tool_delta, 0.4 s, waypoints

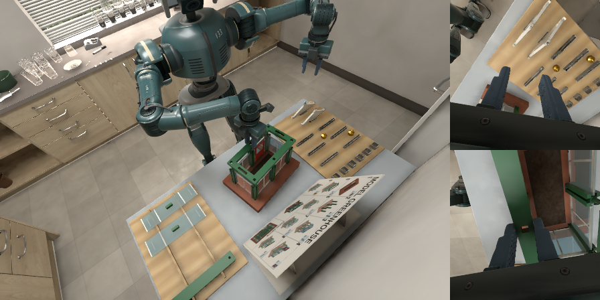R 15 643 485, 0 100 0, 72 0 -70, 24. L 282 548 760, 0 100 0, 88 0 -47, 40. Base. Camera 1641, -11 81 58, 99 13 0

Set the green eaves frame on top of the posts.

R499501520500500500477 L500500500 B500500500
